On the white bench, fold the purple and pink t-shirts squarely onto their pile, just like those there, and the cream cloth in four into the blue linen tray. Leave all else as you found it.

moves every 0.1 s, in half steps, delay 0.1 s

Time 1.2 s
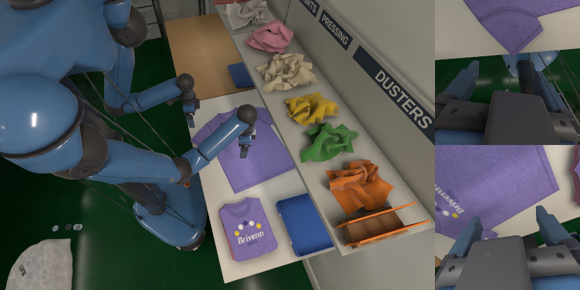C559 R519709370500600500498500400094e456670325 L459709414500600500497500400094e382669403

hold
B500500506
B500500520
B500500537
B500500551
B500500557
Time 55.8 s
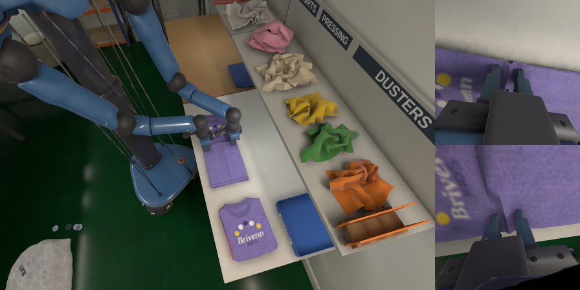C559 R475750394505600501523500403028e396670379 L510750403500600500523500403027e443676444

R498506500500500500494 L500506500500500502494
hold
R498506500500500502493 L500504502500500500493
hold
R498508500500500500494 L500506500502500500494
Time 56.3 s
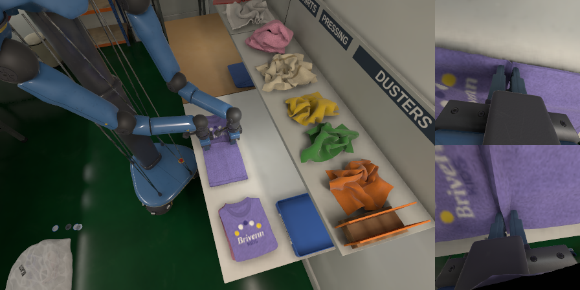C559 R475750394506600501523500403012e396670380 L510750403500600499523499403012e443676444

R498508500500500500494 L500506500502500500494
hold
R499506498
hold
hold
R498508500
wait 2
R498502500 L500500502
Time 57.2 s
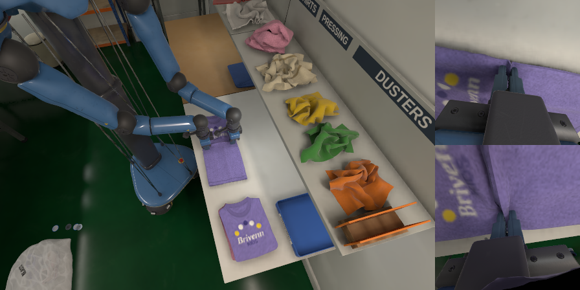C559 R475750394506600501523500403008e396670380 L510750403500600500523500403007e443676444

R498490500e500482500 L500488502e500482502
R498472500e500464500 L500472500e500464500
R498458500e500456500 L500458500e500456500
R498458500e500458500 L498456500e500458500
R498466500e502462500 L498464500e500462500
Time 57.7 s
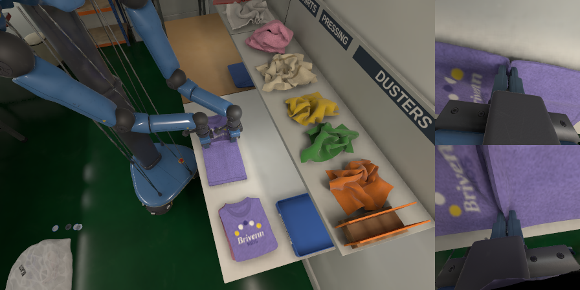C559 R474744394505600501523500403007e396664379 L510744403500600500523500403007e443670444

R500480500e502478500 L500482500e500478500
L500496500
hold
R500500500
hold
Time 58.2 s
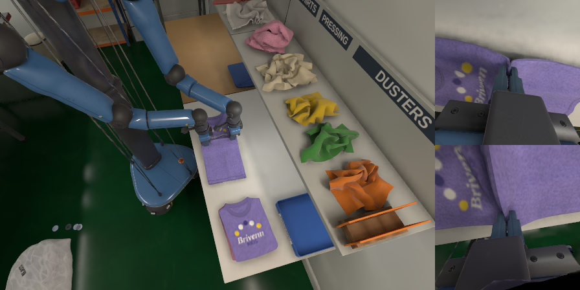C559 R474740394505600501523500403007e396659380 L510740403500600500523500403007e443665444

hold
R500492500 L498492501498500500500
R500480500 L500480502496500499500
R500468500497500497500 L500468500494500499500
R500456500495500497500 L500458498495500497500
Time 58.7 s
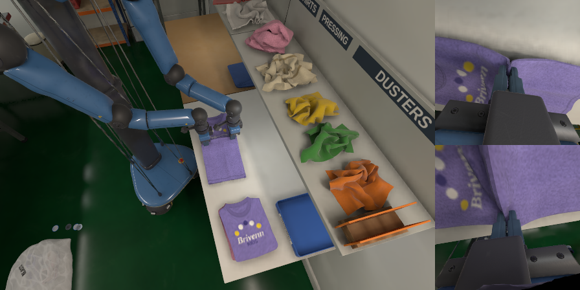C559 R474738394505600501523500403007e395659379 L510737403500600499523499403007e442666444

R498450501495500497500 L500452500495500497500
R498450500495500497500 L500450502493500496500
R500450500495498497500 L500448500493500496500
R502450500494500499500 L500450500493500496500
R500452500494500499500 L502452500493498496500
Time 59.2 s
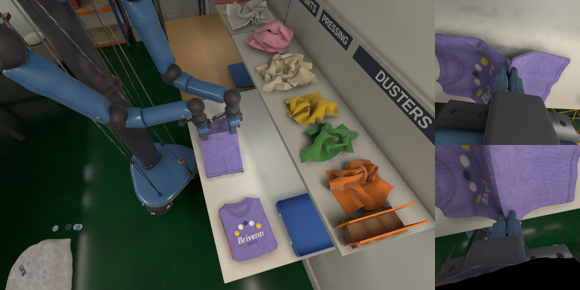C559 R474724394509600496523494403007e391661380 L510724403504600492523492403007e438667447

R502450500495500497500 L502452500492498498500
R500450500495500497500 L500450500493500496500
R500450500495500495500 L500450500491500494500
R500450500496500493500 L500450500491500494500
R502450500493500494500 L500448500491500494500
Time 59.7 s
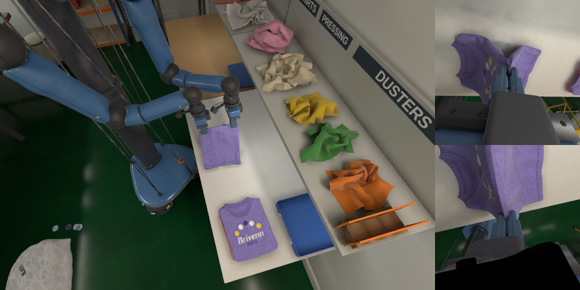C559 R475712394512599492523489403007e390661380 L510712403508599486523484404007e436667449

R502450500493500494500 L502450500492500492500
R504448501496500493500 L504450501492500492500
R502450500496500493500 L502450500491500494500
R502450500493500494500 L502450500491500494500
R502452500493500494500 L501452502491500494500
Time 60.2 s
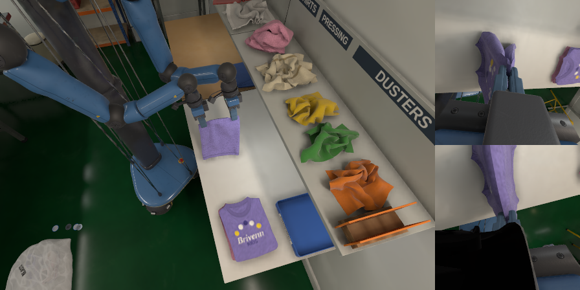C559 R475696394519597486522482404007e390661382 L510696403515596477521474406007e435668450

R502456500495500495500 L501456502491500494500
R502466500497500495500 L502466500493500494500
R502474500497500497500 L502476500495500497500
R502484500 L502486499
L500494498
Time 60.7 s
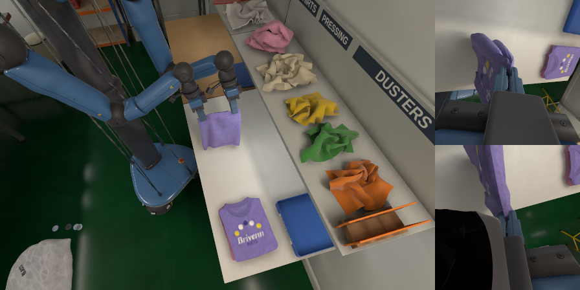C559 R476686395523596482521477405007e391660383 L511686404520593470519466408007e435668451

hold
hold
hold
hold
hold
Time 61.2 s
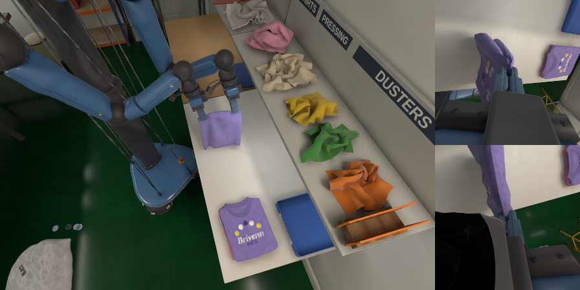C559 R476685395523596482521477405007e392660383 L511685403520593470519466408007e435668451

hold
hold
hold
hold
hold
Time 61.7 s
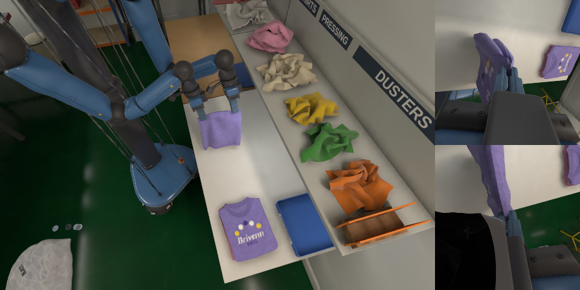C559 R476685395523596482521477405007e392660383 L511685403520593470519466408007e435668451

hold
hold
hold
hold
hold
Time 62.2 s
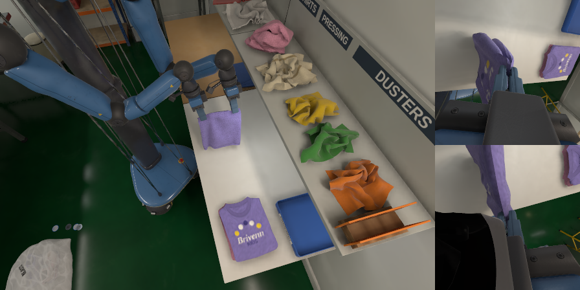C559 R476685395523596482521477405007e392660383 L511685403520593470519466408007e435668451

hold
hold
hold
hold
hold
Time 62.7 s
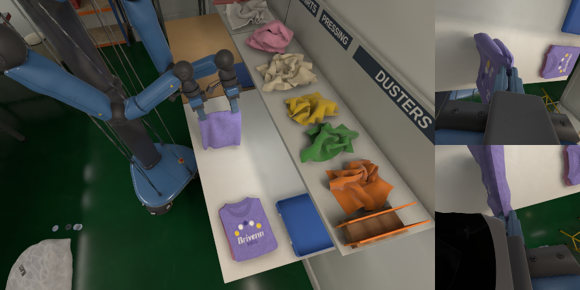C559 R476685395523596482521477405007e392660383 L511685403520593470519466408007e435668451

B501499500
B505496500
L500500500 B511492500
B516488500
B521484500
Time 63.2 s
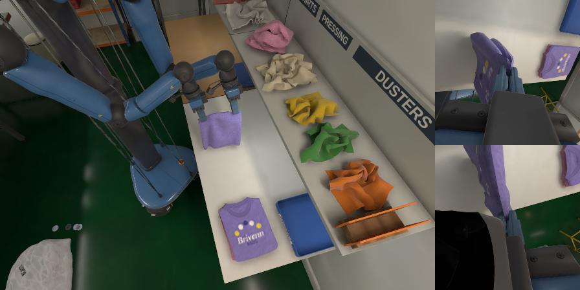C559 R477685392523595481521476405007e393660381 L512685400520593469519465408006e436668448

B525481500
B529478501
B531476501
B534474501
B535473500
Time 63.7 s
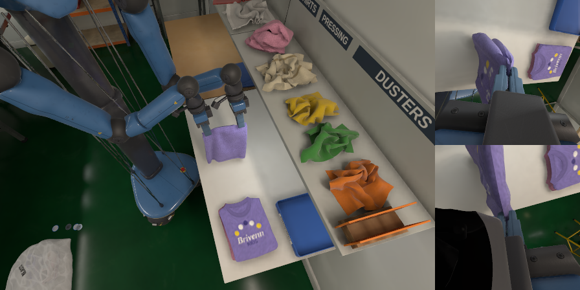C559 R482685372523596482521477405007e397660363 L517685381520593470520466408007e441668430

B536472500
B536473501
B535473501
B532475501
B530477501
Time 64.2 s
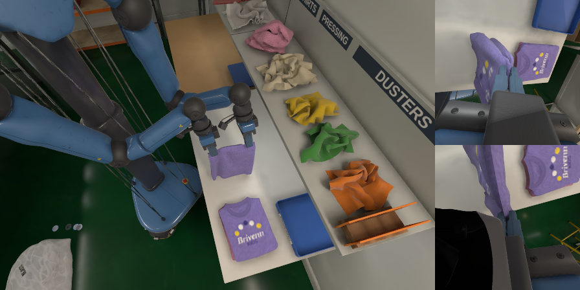C559 R488685348523596482521477405007e404660339 L524685357520593470520466408007e447668406

B527480500
B522483500
B517486500
B513490500
B508494500
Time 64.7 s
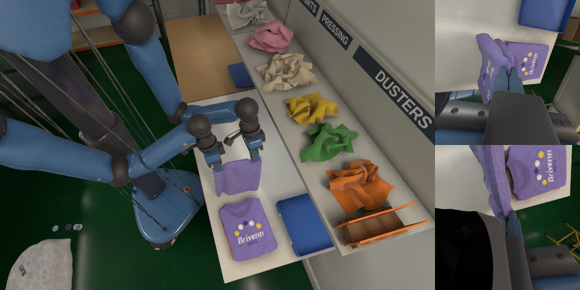C559 R493685332523596482521477405007e408660322 L528685341520593470520466408007e451668390

hold
hold
hold
hold
hold
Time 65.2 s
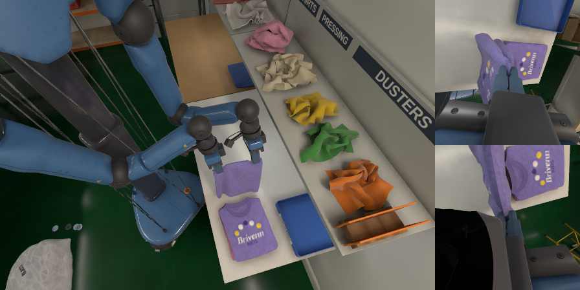C559 R493685332523596482521477405007e409660320 L528685341520593470520466408006e452668387

hold
hold
hold
hold
hold
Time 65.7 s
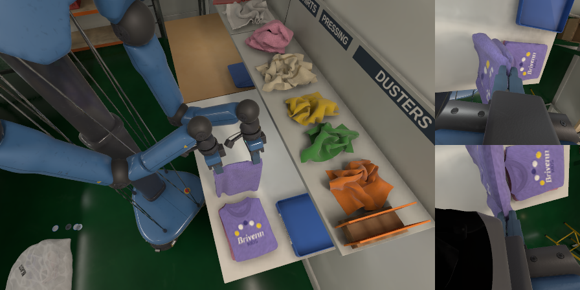C559 R493685331523596482521477405007e409660320 L528685340520593470520466408007e452668387

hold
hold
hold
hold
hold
